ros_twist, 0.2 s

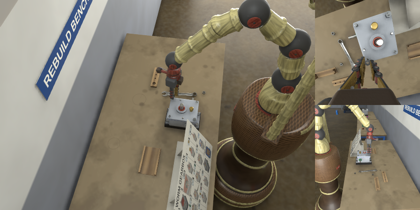R 505 210 178, 1 0 -100, -14 99 0, 16. Base. Camera 61 962 1465, 32 -43 -85, -84 -54 -4

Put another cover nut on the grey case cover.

twist: {linear: {x: 0.008, y: 0.000, z: -0.004}, angular: {x: 0.00, y: 0.00, z: 0.00}}
gripper: {position: 0.000}
cmd_vel: {linear: {x: 0.000, y: 0.000}, angular: {z: 0.00}}
